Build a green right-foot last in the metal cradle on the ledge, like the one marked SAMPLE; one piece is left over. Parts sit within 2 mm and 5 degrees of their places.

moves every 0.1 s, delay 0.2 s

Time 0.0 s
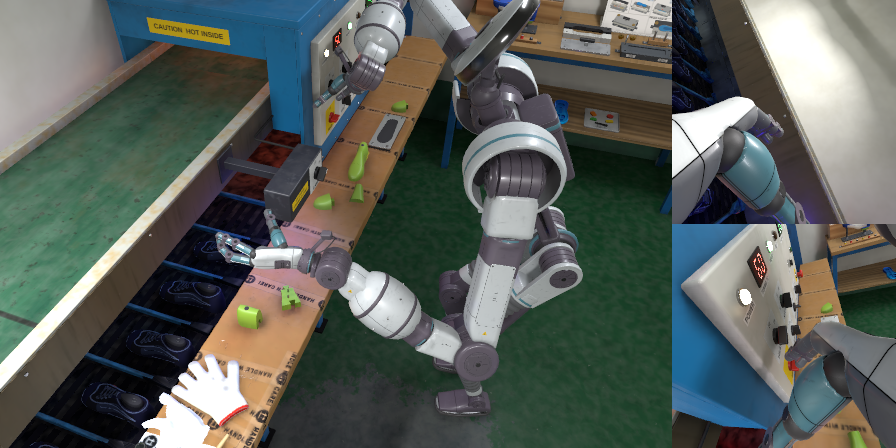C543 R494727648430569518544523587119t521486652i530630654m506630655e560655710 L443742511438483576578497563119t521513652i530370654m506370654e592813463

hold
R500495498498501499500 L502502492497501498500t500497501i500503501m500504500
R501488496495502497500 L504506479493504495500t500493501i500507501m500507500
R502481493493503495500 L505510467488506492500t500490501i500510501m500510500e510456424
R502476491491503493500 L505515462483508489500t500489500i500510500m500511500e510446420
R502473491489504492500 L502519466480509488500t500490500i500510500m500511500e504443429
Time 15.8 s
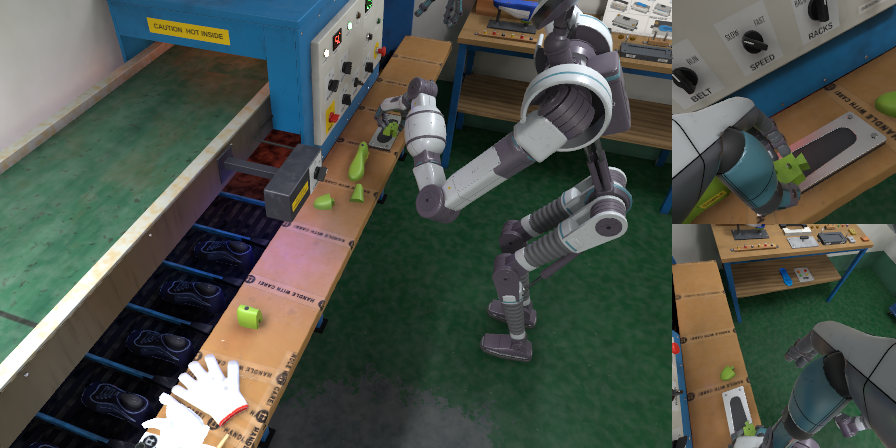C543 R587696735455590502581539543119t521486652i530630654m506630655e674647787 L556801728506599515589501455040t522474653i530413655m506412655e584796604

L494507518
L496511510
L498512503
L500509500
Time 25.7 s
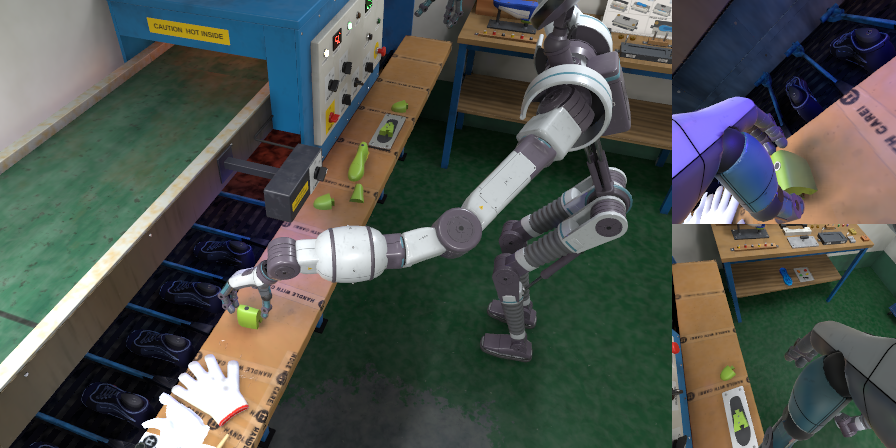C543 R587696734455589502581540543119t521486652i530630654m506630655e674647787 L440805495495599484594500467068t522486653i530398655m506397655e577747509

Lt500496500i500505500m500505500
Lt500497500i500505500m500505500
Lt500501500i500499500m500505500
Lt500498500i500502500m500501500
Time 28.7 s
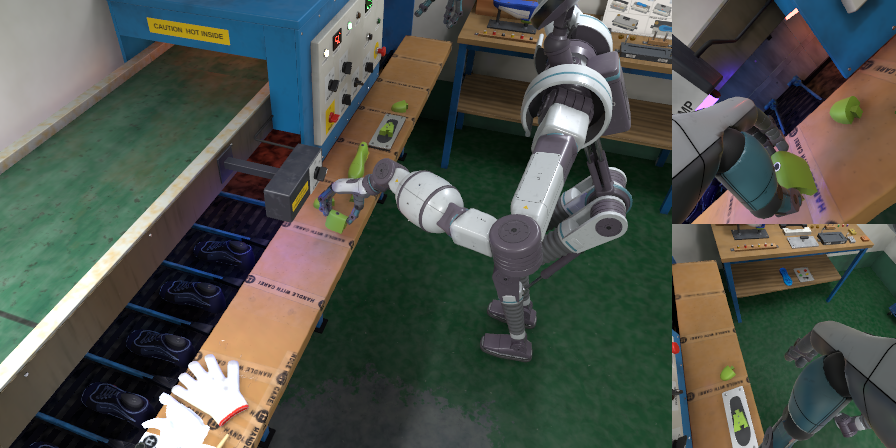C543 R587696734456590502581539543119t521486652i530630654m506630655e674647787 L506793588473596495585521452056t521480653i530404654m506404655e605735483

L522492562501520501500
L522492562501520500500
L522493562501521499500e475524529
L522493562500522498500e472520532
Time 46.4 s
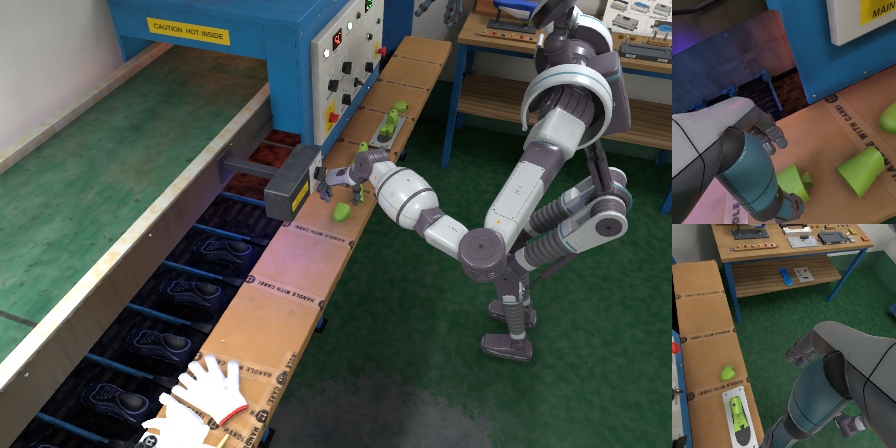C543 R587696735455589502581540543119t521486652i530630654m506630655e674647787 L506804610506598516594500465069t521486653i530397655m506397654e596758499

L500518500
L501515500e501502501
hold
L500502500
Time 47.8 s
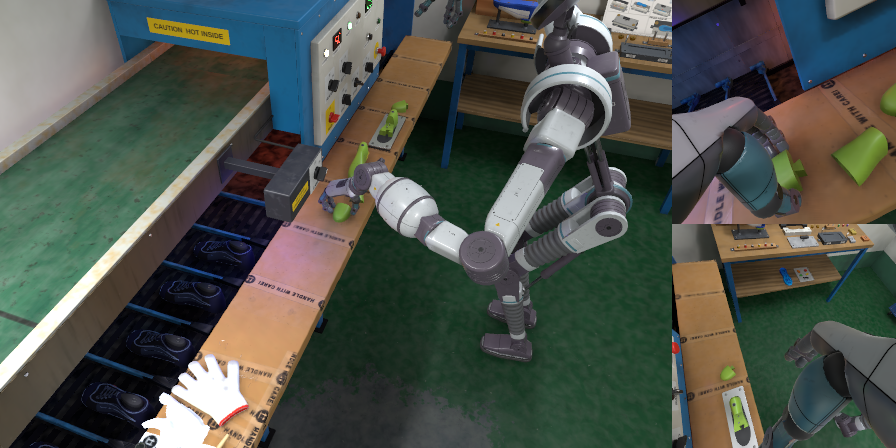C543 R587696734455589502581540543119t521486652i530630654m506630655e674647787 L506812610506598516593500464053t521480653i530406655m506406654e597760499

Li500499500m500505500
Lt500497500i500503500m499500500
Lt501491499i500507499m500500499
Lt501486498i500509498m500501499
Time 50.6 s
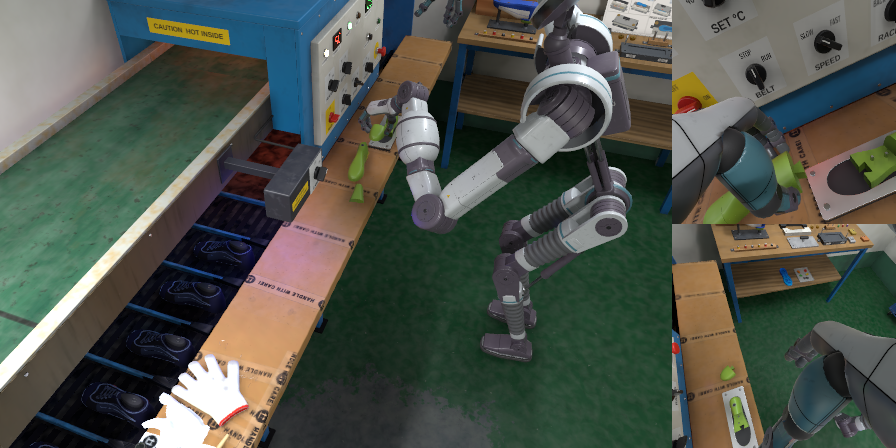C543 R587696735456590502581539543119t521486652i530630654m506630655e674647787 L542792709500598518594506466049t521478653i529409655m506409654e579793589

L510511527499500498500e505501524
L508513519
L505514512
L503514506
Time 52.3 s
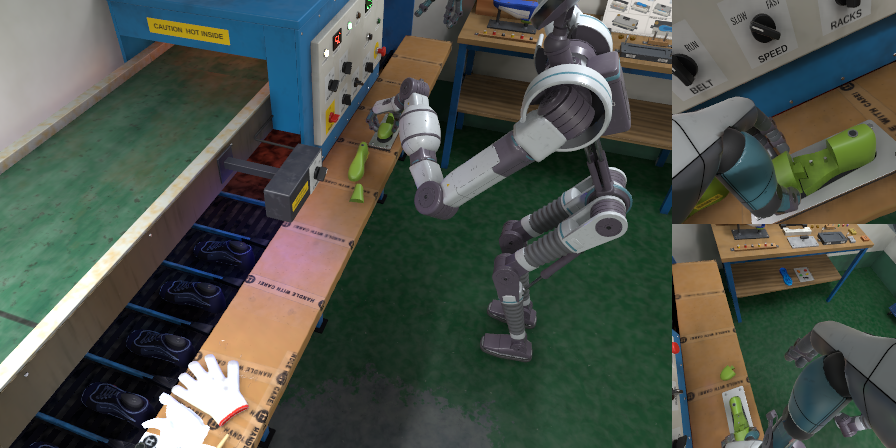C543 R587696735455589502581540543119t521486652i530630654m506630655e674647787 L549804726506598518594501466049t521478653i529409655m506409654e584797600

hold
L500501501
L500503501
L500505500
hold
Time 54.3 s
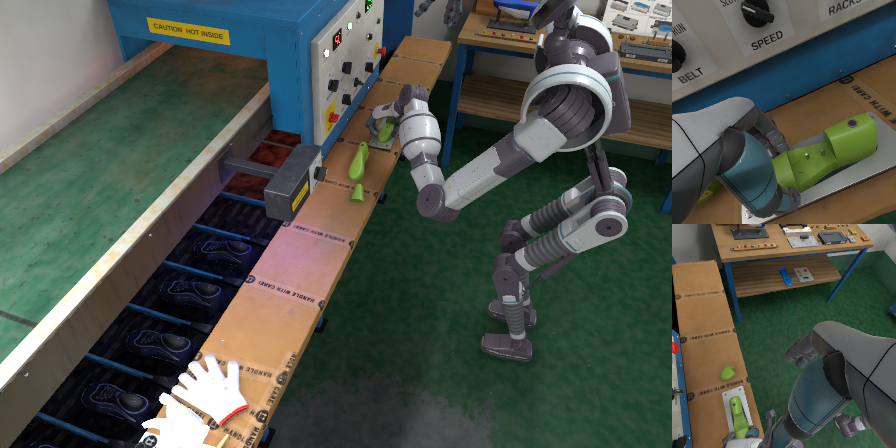C543 R587696734455589502581540543119t521486652i530630654m506630655e674647787 L549810726506598518594501466049t521478653i529409655m506410654e585798599

Lt501494499i500505499m500501500
L500501500t500499500i500501500m500501500
L500500500t500501500i500499500m500499500
hold
L500499500t500501500i500499500m500498500
L500497500i500498500m500498500
L500490500t500505500i500494500m500494500
L501482499t501507500i500491500m500491500
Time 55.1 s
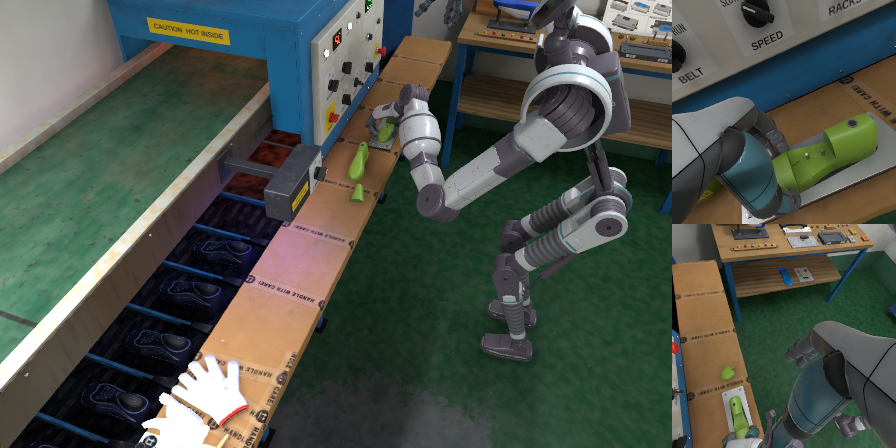C543 R587696735455589502581540543119t521486652i530630654m506630655e674647787 L549809726506598518594501466053t520481653i530407655m506408654e585798599

L504472491500499501500t501505500
L507468480500499502500
L507477465501498504500e496500472
L505491452502497507500e501505454
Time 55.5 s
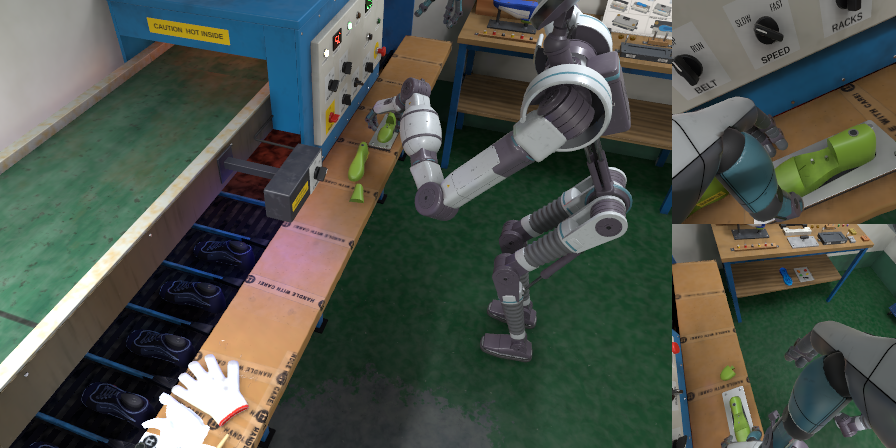C543 R587696735455589502581540543119t521486652i530630654m506630655e674647787 L551799722504598518594502467067t521486653i530398655m505399654e584796598

L499499446503497510500e506507442
L493501445504497512500e508505438
L487501446503496512500e509501438
L485501447502496511500e510497440
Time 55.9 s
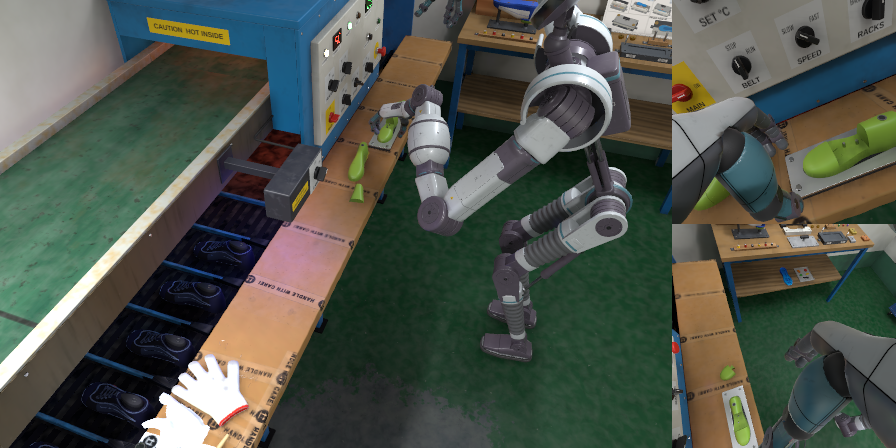C543 R587696734455589502581540543119t521486652i530630654m506630655e674647787 L550796702490597523594517471068t521486653i530398655m506399654e586799576

L482500448502496508500e509493443
L481501448501496504500e507489445
L480501449499497499500e504485450
L479499450498497495500e501481454
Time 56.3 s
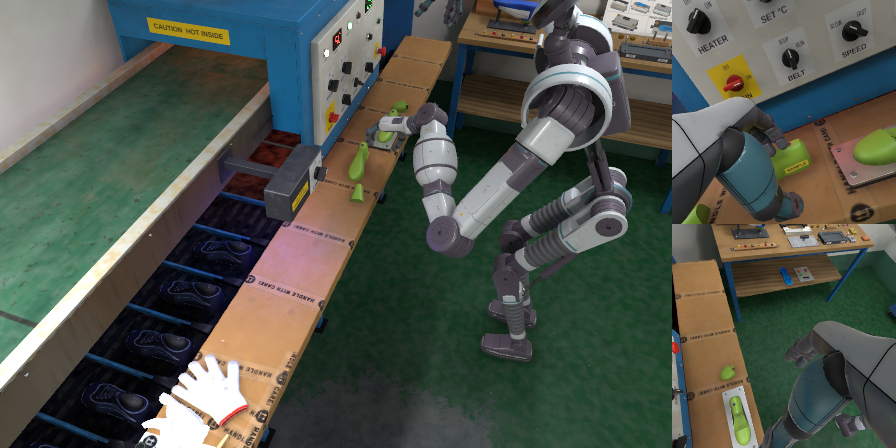C543 R587696735455589502581540543119t521486652i530630654m506630655e674647787 L543797680477594525593528477068t521486653i530398655m506399654e590796552

L478500450497498491500e498478458
L477499450496498488500e496475460
L475499451496498487500e495473464
L473498453497498487500e495472467
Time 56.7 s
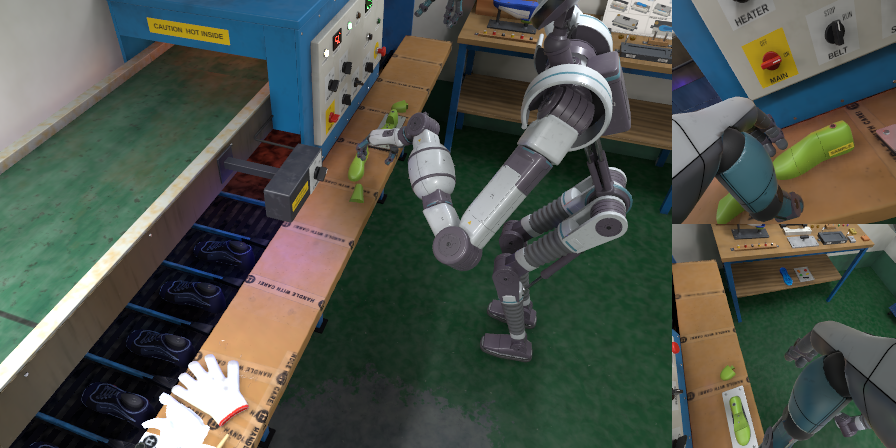C543 R587696735455589502581540543119t521486652i530630654m506630655e674647787 L534797658488597521596517480068t521486653i530398655m506399654e590787534

L471499459498499490500e496476473
L470500467498499493500e497481480
L476506478499499496500e499489488
L483510487
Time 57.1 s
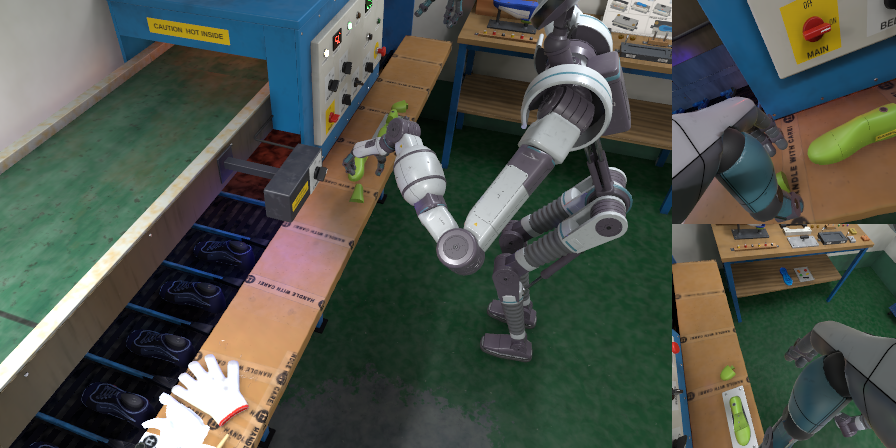C543 R587696734455589502581540543119t521486652i530630654m506630655e674647787 L523797641502598517598502481068t521486653i530398655m506399654e588777522

L492509494
hold
L500500500
hold
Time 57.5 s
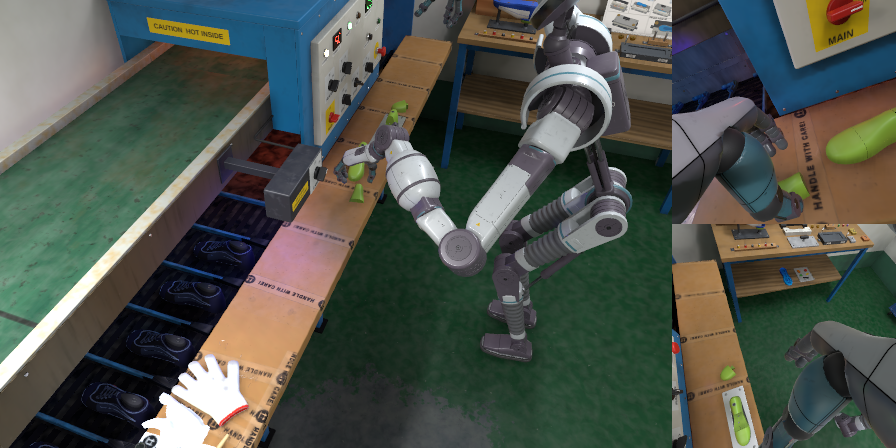C543 R587696734455589502581540543119t521486652i530630654m506630655e674647787 L519799637503598517598500482068t521486653i530398655m506399654e589776519

L501501500t500496500i500501500m500501501
L502509499t500493500i500505500m500504501
L503517499m500505500
L503520499t500495500i500505500m500505500
L501519499499499500500t500496500i500506500m500505500
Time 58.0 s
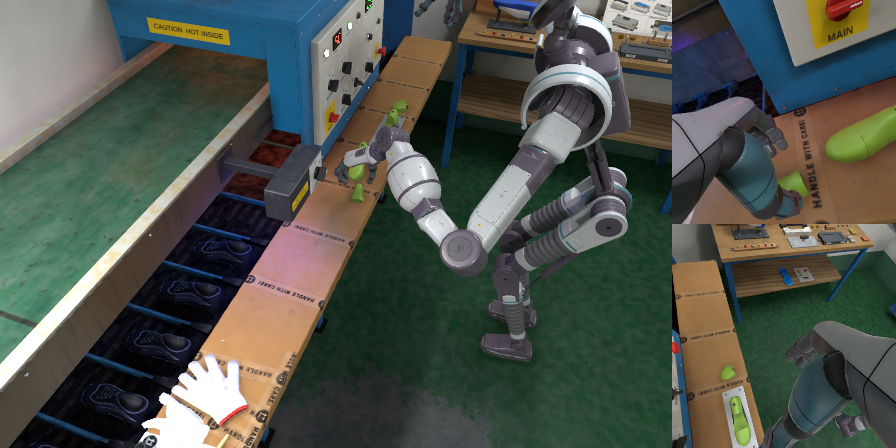C543 R587696735455589502581540543119t521486652i530630654m506630655e674647787 L520803637503598517598500482059t521481653i530402655m506402655e590777519

L500517500t500501500i500501500m501500500
L500515500500500500500t500497500i500503500m500502500
L500513500t499500500m500502500
L501511499t500499500m500501500
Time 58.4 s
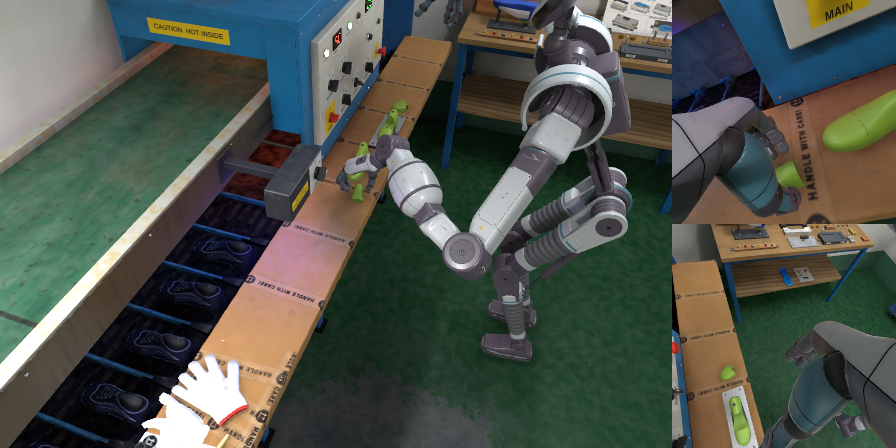C543 R587696735455589502581540543119t521486652i530630654m506630655e674647787 L520810637503599517598500482053t521479653i530405655m506405655e593779519

L501506500t500495499i500505499m500502499
L500502500t500499500i501500500m500501500
Li500499500
hold
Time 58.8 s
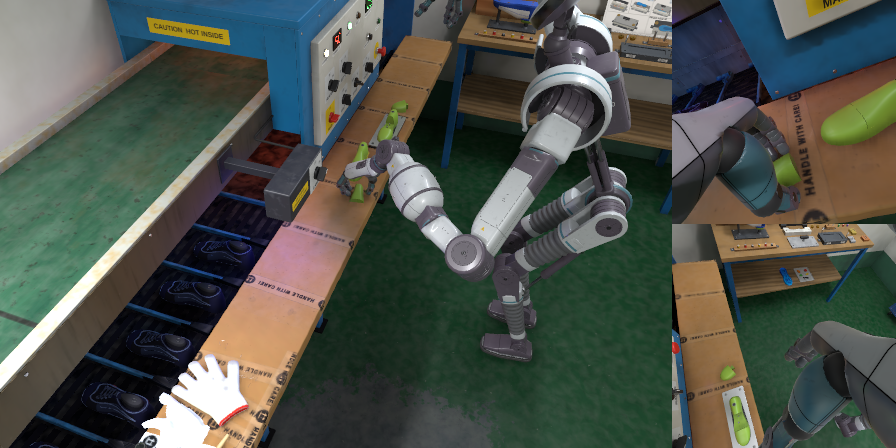C543 R587696734455589502581540543119t521486652i530630654m506630655e674647787 L520813637503598517598500482046t521475653i530410654m506407654e594780519

Lt500499500i500502500m500501500
Lt500495500i500505500m500505500
Li500505500m500505500
Lt500496500i500505500m500505500
Lt500496500i500505500m500505500
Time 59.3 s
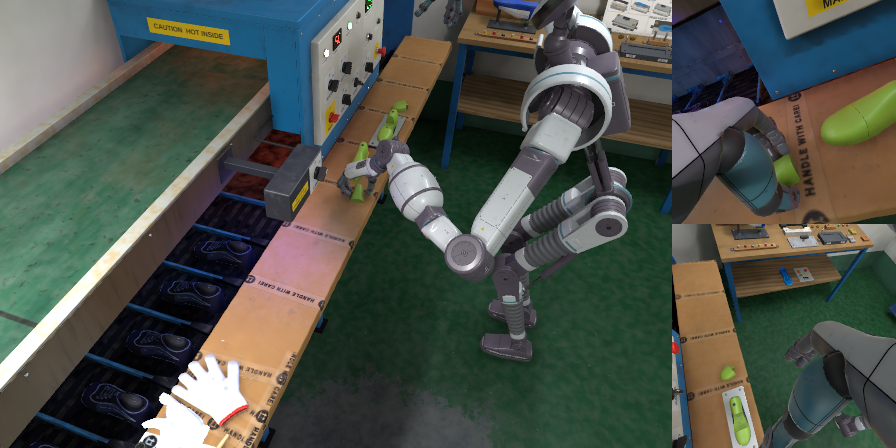C543 R587696734455589502581540543119t521486652i530630654m506630655e674647787 L520813637503599517598500482043t521474653i530411655m506410655e594780519

Li500505500m500505500
Lt500501500i500506500m500500499
Lt500499500i500501500m500501500
Lt500494499i500502499m500502499
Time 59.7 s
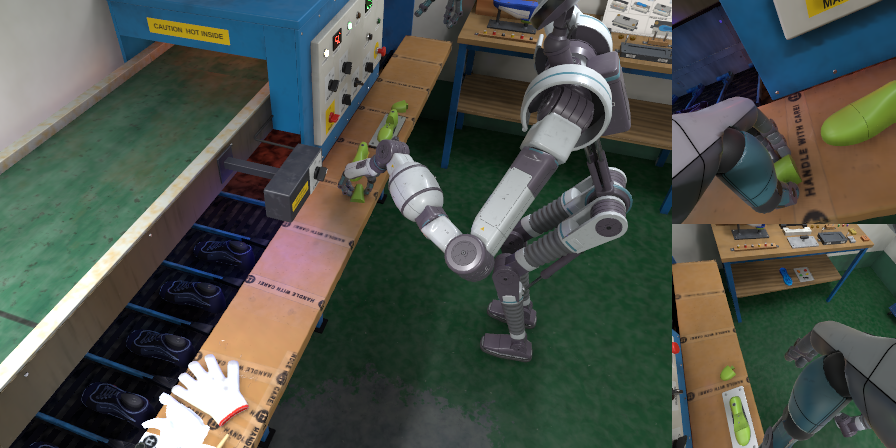C543 R587696734455589502581540543119t521486652i530630654m506630655e674647787 L520813637503599517598500482036t521472653i530416655m506414655e594780519

Lt501488498i500505498m500504499
L500498500t501486497i500507498m500505498
L500489500t501488498
L500478502m500505499e491492501
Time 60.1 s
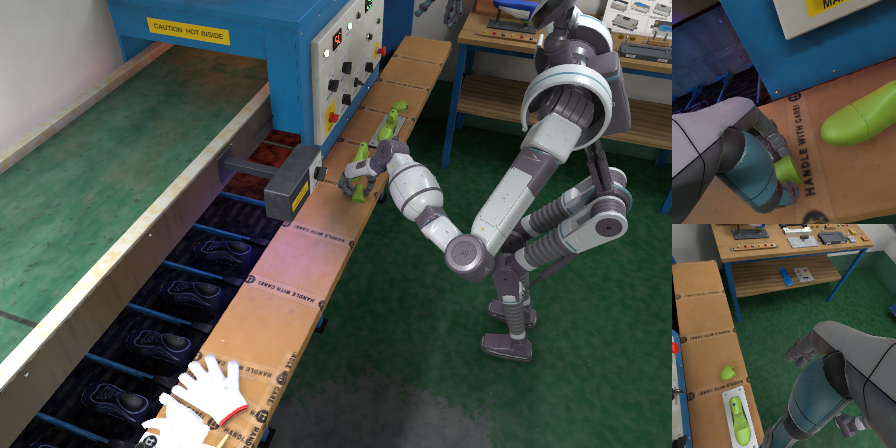C543 R587696734455589502581540543119t521486652i530630654m506630655e674647787 L520813637503599517598500482034t522471653i530417654m506415654e594780519

L504467511500500501500e486493508
L508461523500501503500
L513466536501502506500
L517474545502502508500
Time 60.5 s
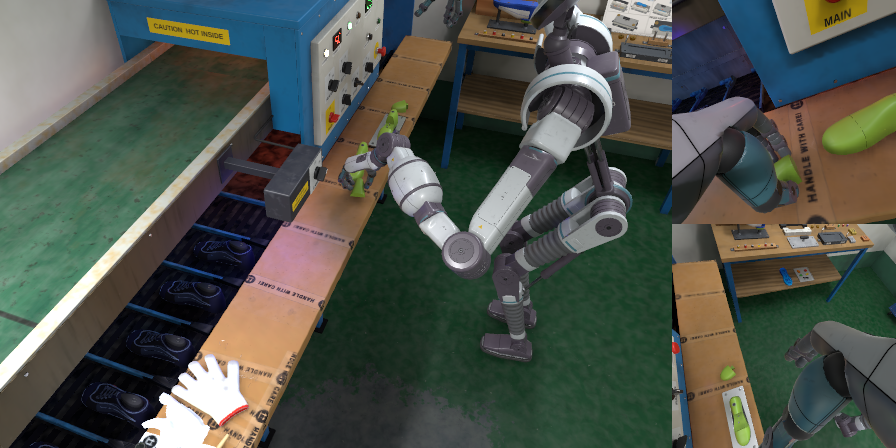C543 R587696734455589502581539543119t521486652i530630654m506630655e674647787 L521803639502598517598501482034t522470653i530418654m506415655e589778522

L519484550502501511500e491519539
L520490552503501513500e494520541
L521495553503502512500e497522542
L520497553503502510500e499521544
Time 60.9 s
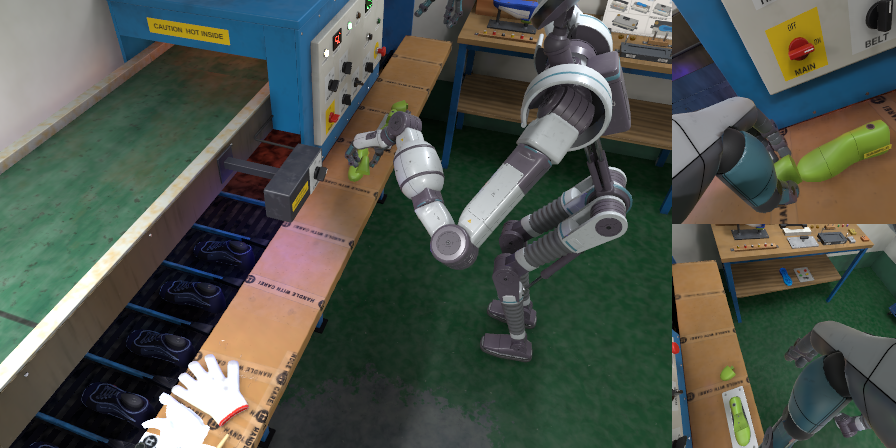C543 R587696735456590502581539543119t521486652i530630654m506630655e674647787 L527793658489597520597515480034t522470653i530418654m506415655e585786538

L519499554502503507500e498517547
L518500554501503504500e497514549
L518500553500503500500e495511552
L517499553499503496500e493506554
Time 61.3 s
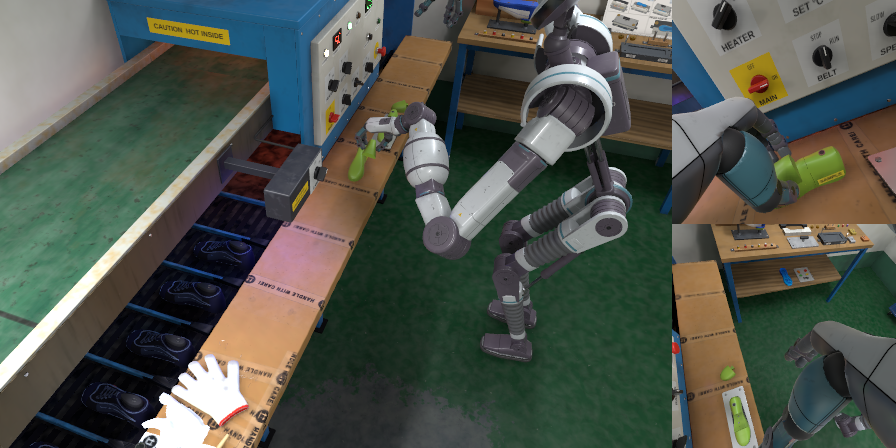C543 R587696734455590502581539543119t521486652i530630654m506630655e674647787 L535792681477595523593528478034t522470653i530418654m506415655e583793558

L517499554498504493500e492502557
L516498554497504490500e492498560
L516499554496504488500e494496561
L515498554496504488500e496492561
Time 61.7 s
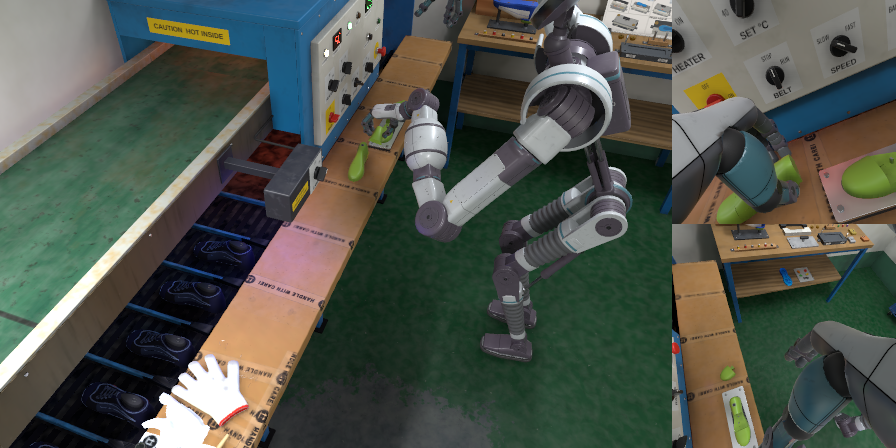C543 R587696734456590502581539543119t521486652i530630654m506630655e674647787 L542791704485596522594521473034t522470653i530418654m506415655e580794582

L515497552497504489500e499491557
L515496548498503492500e501490551
L513499540499502495500e503492540
L510502531499501497500e504495529
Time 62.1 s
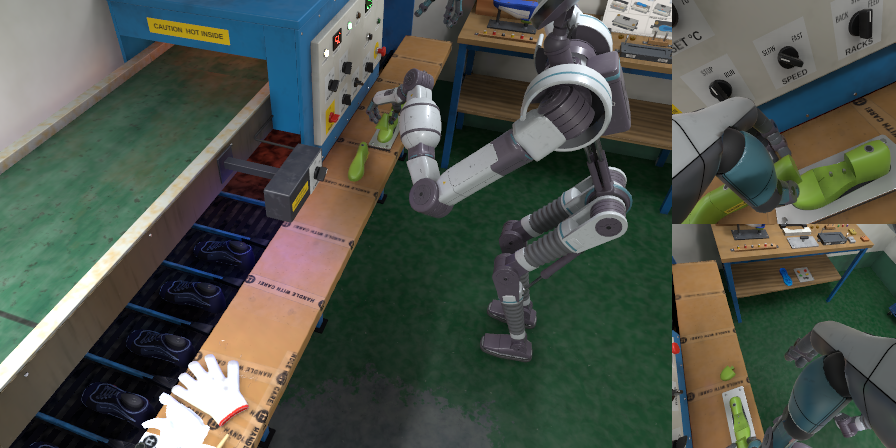C543 R587696735456590502581539543119t521486652i530630654m506630655e674647787 L549791726502599517594503467034t522470653i530418654m506415655e579791607

L506509519500501499500
L503514510
L501517503
L500515500
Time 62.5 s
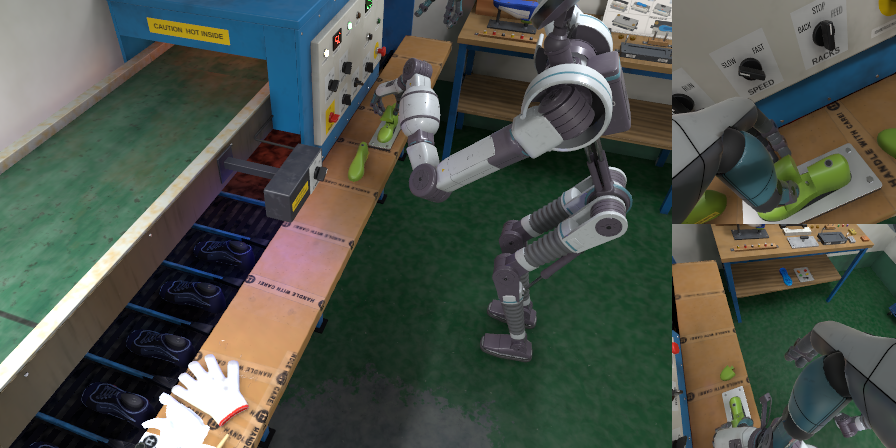C543 R587696735455590502581539543119t521486652i530630654m506630655e674647787 L553793737506599515594500465034t522470653i530418654m506415655e581790615

L500509499t500488497
L500503500
hold
hold
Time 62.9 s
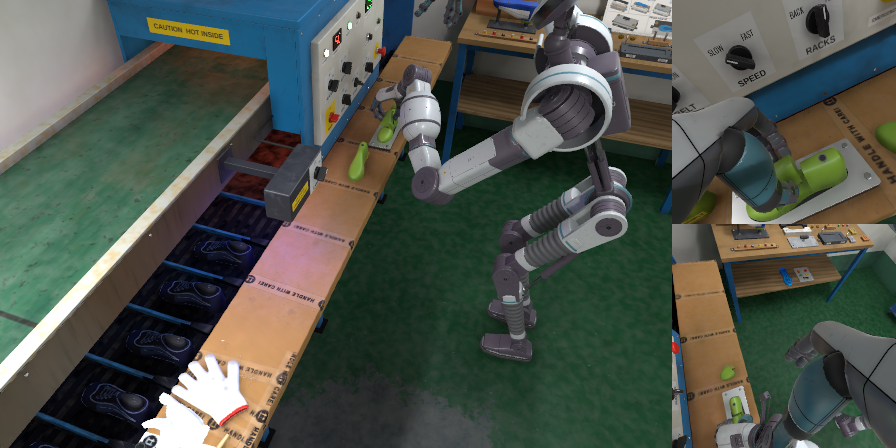C543 R587696734455589502581539543119t521486652i530630654m506630655e674647787 L553798738506599516594500465034t522470653i530418654m506415655e582792614

L501502501499501500500
L502505503499502500500
L503506504499503500500
L503506504499502501500
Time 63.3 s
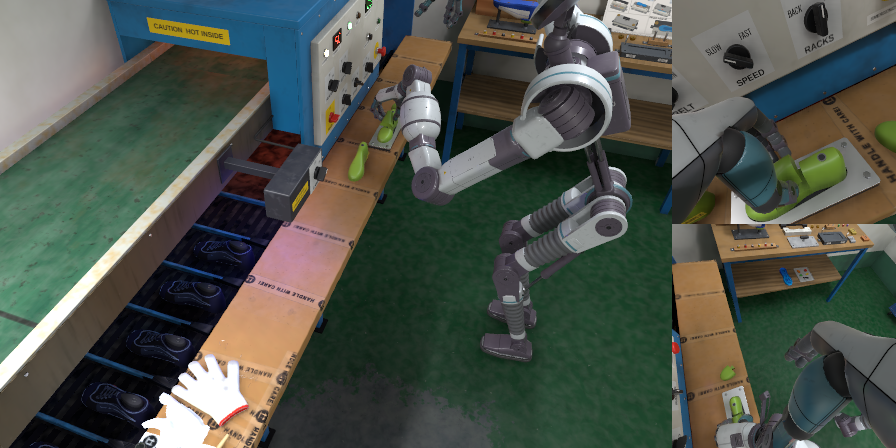C543 R587696734455589502581540543119t521486652i530630654m506630655e674647787 L553799738506599515593500464034t522470653i530418654m506415655e583792614

L502504502499501501500
hold
L500500500
hold
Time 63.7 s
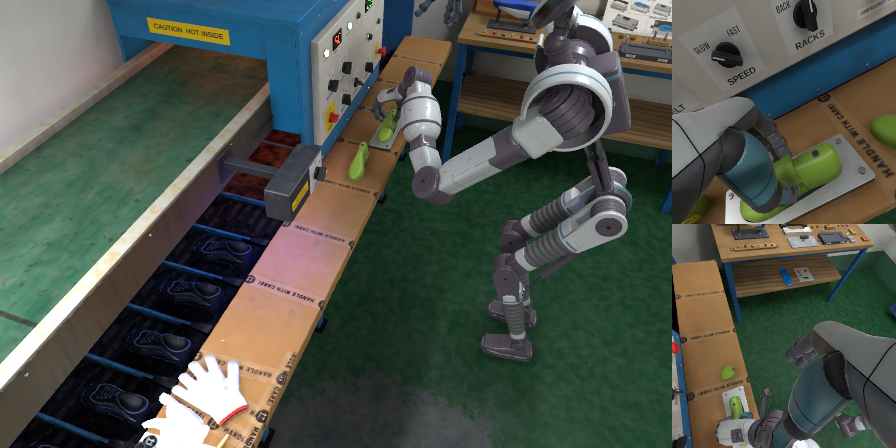C543 R587696734455589502581540543119t521486652i530630654m506630655e674647787 L554801739506599514592500462034t522470653i530418654m506415655e583792614

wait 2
L500501500
L500503500
L500505500
L500504500
hold
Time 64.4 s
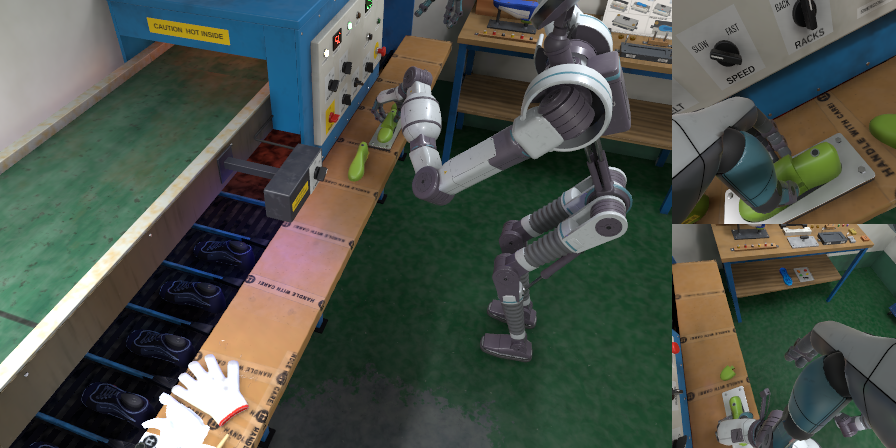C543 R587696734455589502581540543119t521486652i530630654m506630655e674647787 L554802739506599514592500462034t522470653i530418654m506415655e583792614

hold
hold
L500502499m501506498
L499504499
L499505500
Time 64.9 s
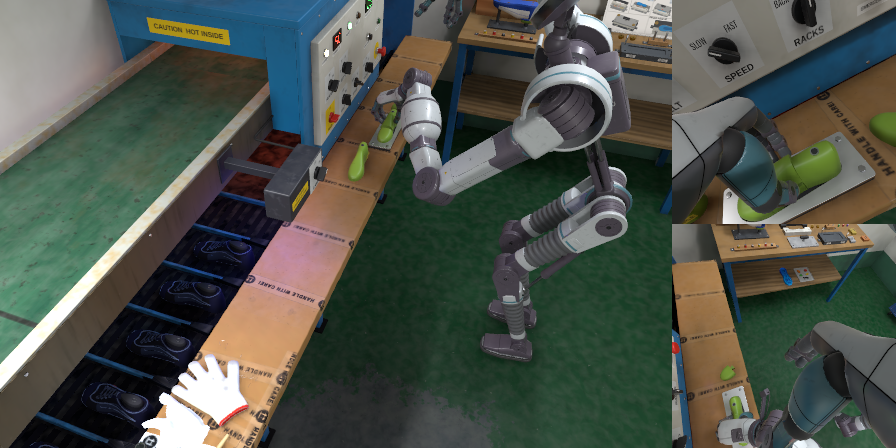C543 R587696735455589502581540543119t521486652i530630654m506630655e674647787 L554803739506599514592500462034t522470653i530418654m506415655e583792614

L500505500
L501505500e498500498
L500504500
L500502500
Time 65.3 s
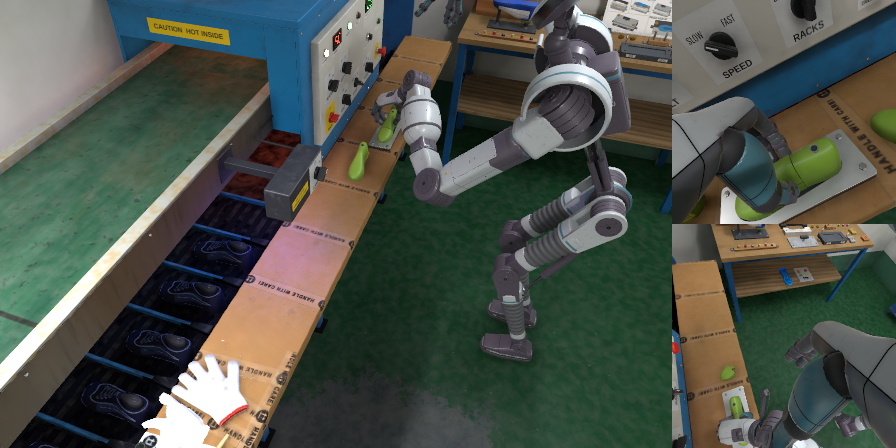C543 R587696735455589502581540543119t521486652i530630654m506630655e674647787 L554805739506599514592500462034t522470653i530418654m506415655e584793613

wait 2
Lt500494499i500503499m500503499
L500500500t500501500i500501500m500501500
L500499500i500499500m500499500
hold
L500498500t500501500i500499500m500499500
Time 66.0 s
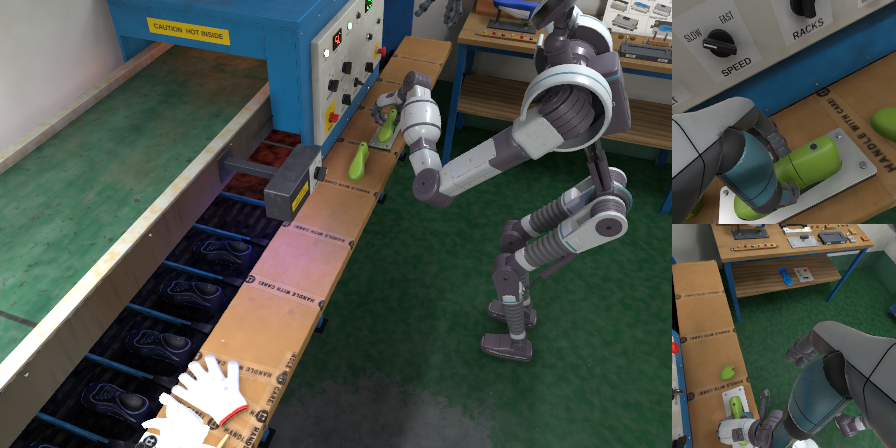C543 R587696734455589502581540543119t521486652i530630654m506630655e674647787 L554805739506599514592500462037t522472653i530417654m506414655e583793613

L500496500i500498500m500498500
L500489501t500505500i500495500m500495500
L501481500t500508500i500490500m500492500
L507470494501500502500t500510500i500488500m500490500
L515463486502500505500t500510500i500487500m500489500e494496495
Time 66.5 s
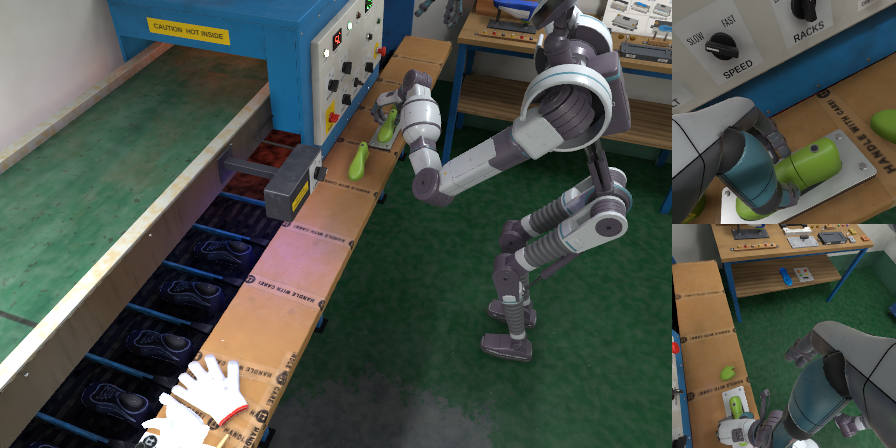C543 R587696734455589502581540543119t521486652i530630654m506630655e674647787 L554802739506599514592500462043t521475653i530413654m506410655e582792614

L526465476504499510500t500506500e496501484
L533471470506499514500e500506476
L535480469506499515500e503509475
L531484473505499513500e503507480
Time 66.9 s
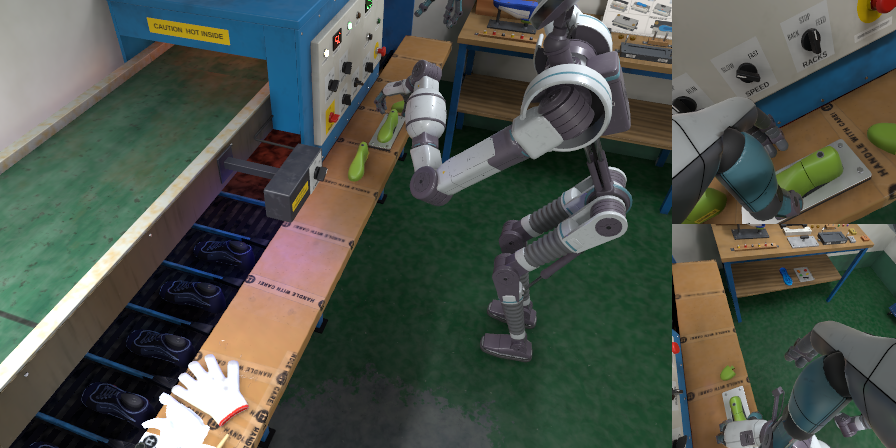C543 R587696735455589502581540543119t521486652i530630654m506630655e674647787 L561788733495598519592512463066t521485653i530399655m506399655e581792608

L524489479503499509500e502505486
L518493484501499505500e501503491
L510497492500500502500e501502496
hold
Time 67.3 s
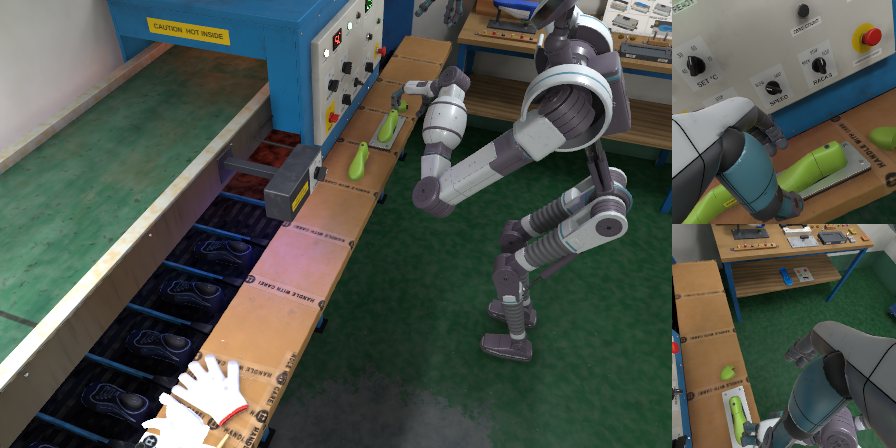C543 R587696734455589502581540543119t521486652i530630654m506630655e674647787 L573781722478594525589530466067t521486653i530398654m506398655e582795601

L500500500
hold
hold
hold
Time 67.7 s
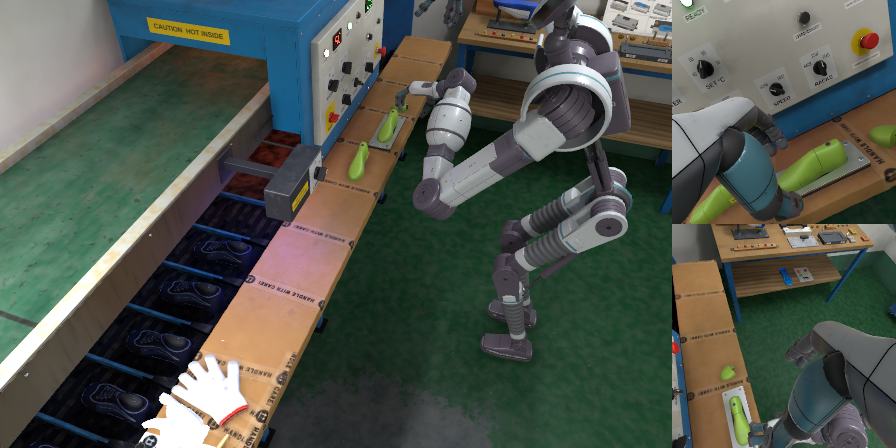C543 R587696734455589502581540543119t521486652i530630654m506630655e674647787 L574781721477594525589531466067t521486653i530398654m506398655e582795601

hold
hold
hold
hold
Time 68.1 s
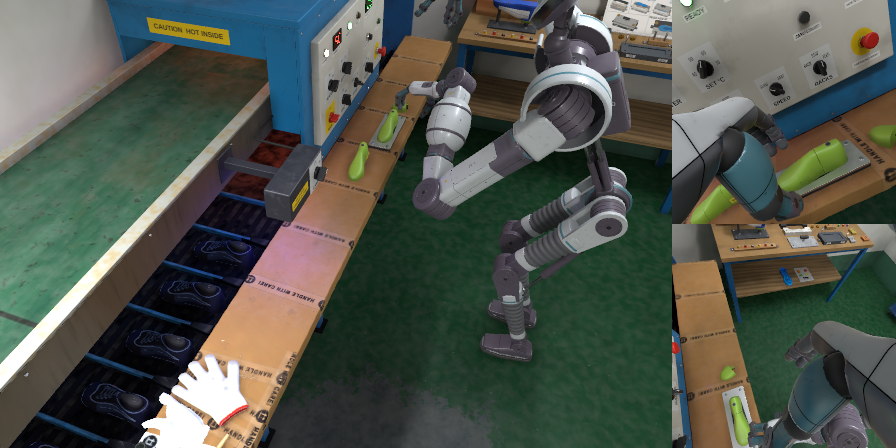C543 R587696734455589502581540543119t521486652i530630654m506630655e674647787 L574781721478594525589530465067t521486653i530398654m506398655e582795601

hold
hold
hold
hold
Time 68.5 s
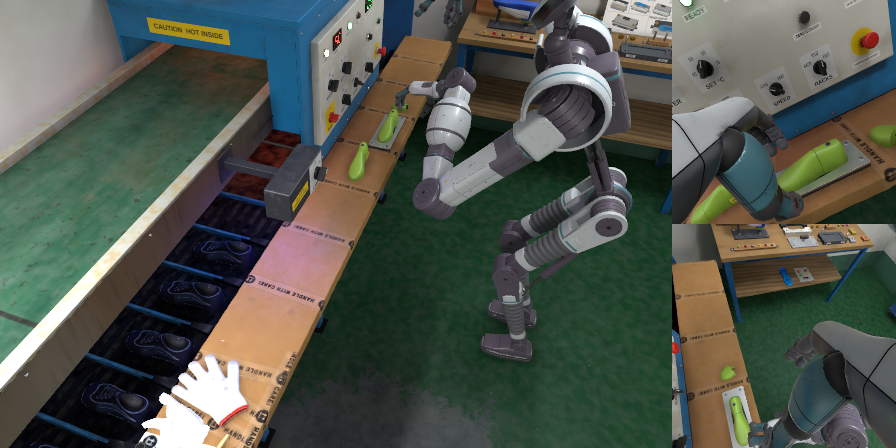C543 R587696734455589502581540543119t521486652i530630654m506630655e674647787 L574781721478594525589530465067t521486653i530398654m506398655e582795601

done
